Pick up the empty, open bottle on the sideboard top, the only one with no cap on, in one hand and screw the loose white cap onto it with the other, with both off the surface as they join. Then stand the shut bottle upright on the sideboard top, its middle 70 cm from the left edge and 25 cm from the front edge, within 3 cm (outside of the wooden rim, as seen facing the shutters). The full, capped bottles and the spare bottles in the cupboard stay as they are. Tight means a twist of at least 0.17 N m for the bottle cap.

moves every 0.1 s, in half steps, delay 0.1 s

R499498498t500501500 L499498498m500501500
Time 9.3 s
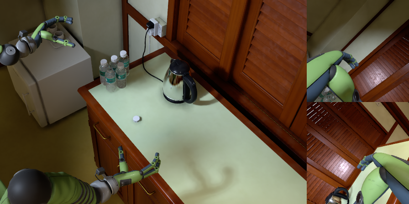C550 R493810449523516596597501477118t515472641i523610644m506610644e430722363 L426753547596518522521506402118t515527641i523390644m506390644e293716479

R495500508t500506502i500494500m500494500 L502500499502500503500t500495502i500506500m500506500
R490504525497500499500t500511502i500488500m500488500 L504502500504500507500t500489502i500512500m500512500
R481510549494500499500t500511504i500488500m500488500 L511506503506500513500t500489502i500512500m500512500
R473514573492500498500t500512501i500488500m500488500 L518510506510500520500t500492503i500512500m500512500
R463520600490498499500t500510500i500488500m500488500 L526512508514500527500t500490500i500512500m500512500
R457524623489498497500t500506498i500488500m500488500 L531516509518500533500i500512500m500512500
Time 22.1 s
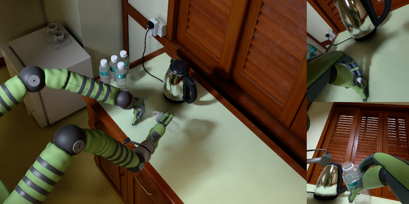C550 R520847512532549581554420527049t515512647i523577644m506576644e438767432 L488877542498600494461494408045t515490646i523429643m506429643e390782512

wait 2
Lt500494500i500506500m500506500
Lt500489500i500511500m500511500
Lt500496501i500504499m500501500
Lt500490501i499507498m500503499
Lt500486501i499508497m500503498
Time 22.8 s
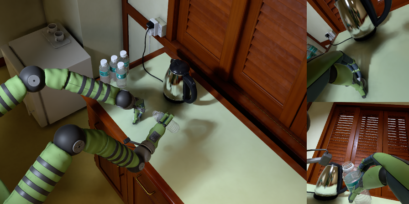C550 R520847512532549581554420527049t515512647i523577644m506576644e438767432 L488877542498600494461494408032t515483647i523436644m506436644e390782512

Lt500488500i499508498m500504499
Lt501492500i500506498
hold
hold
L496480498504494500500i499505499
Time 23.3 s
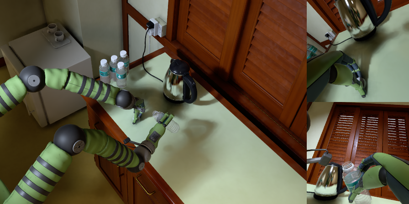C550 R520847512532549581554420527049t515512647i523577644m506576644e438767432 L488877542498600494461494408029t515481647i523437643m506436643e390782512

L495458496509486499500
L495426492517474497500t501491501i499506499m500503500
L495400489522464494500
L496372482521446489500
L496354474517432485500t501490500i499508498m500504498
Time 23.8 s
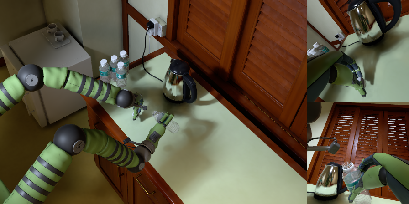C550 R519847512532549581554420527049t515512647i523577644m506576644e438767432 L488864541501600504478504403029t515480647i523437644m506436644e391773506

L497352464503418479500t501489500
L498364454488414472500t501487500i499509497m500505498
L499380449476412468500t501486500
L500394446468414463500
L500404443462416462500
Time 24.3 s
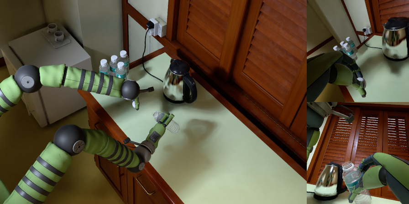C550 R520847512532549581554420527049t515512647i523577644m506576644e438767432 L489838533518598502535495406028t515480647i524438644m506436643e392766498

L499410444461416460500
L499416444459418460500
L501424445457418461500
L506440449456418464500
L513458457453418466500
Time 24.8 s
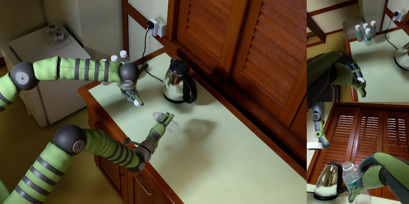C550 R520847512532549581554420527049t515512647i523577644m506576644e438767432 L491823523543590494570462439028t515480647i524438644m506436643e390762497

L519478462451418470500
L524496471447420472500
L530516477444420474500
L533530482443422476500t502486500
Rt500519501 L534538486445430480500e498554550
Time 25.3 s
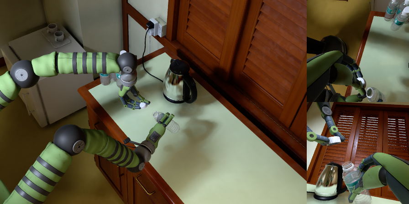C550 R520847512532549581554420527049t515512647i523577644m506576644e438767432 L497820516564577495577436500028t515480647i524438644m506436643e388764501

L530540491452442483500e497556552
L524534497461456487500e495554548
L518526498470468490500e494546536
L511514498481480493500e498532523
Le500520512
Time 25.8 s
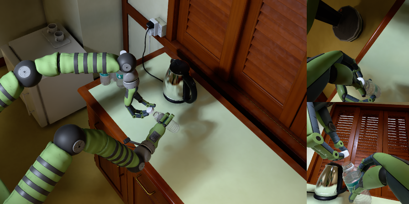C550 R519847512532549581554420527048t514513647i523577644m506576644e438767432 L504827515573569499561436546028t515480647i524438644m506436643e387774511

hold
hold
hold
L501504497502500499500
L502506496502498496500
L505510497
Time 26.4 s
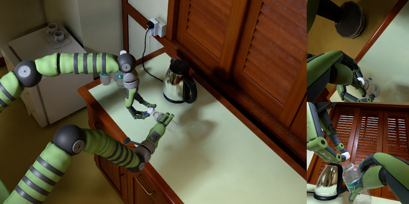C550 R519847512532549581554420527048t514513647i523577644m506576644e438767432 L504828515574568499560435548028t515480647i524438644m506436643e387775512

L505510497504498495500
hold
L502504496
hold
hold
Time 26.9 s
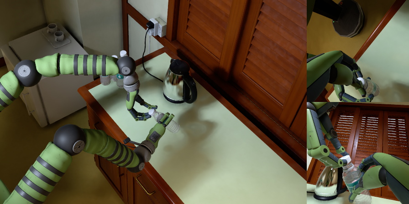C550 R520847512532549581554420527048t514513647i523577644m506576644e438767432 L505829515575566501558433547028t515480647i524438644m506436643e386775513

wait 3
L499498498
L502500499
L503502498
L503504498t503487501
L505506497
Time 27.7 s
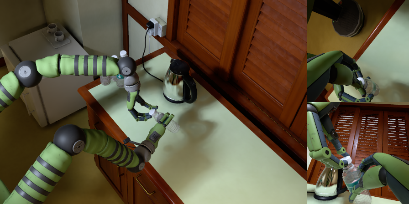C550 R520847512532549581554420527048t514513647i523577644m506576644e438767432 L506830515575566501558433547028t515480647i524438644m506436643e387775512

L506506499
Rt502518501m500492499 L506506499
L504506500
L504506500t500487500
L503506498
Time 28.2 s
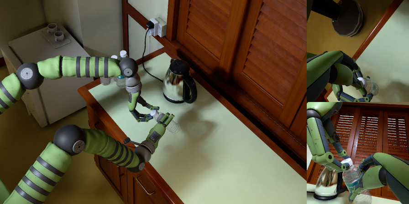C550 R520847512532549581554420527048t515514648i523577644m506576645e438767432 L507831515575566501558433547028t517480647i524437644m506437643e388777511

R499498498 L497498499
R497496499 L496496498
hold
hold
hold
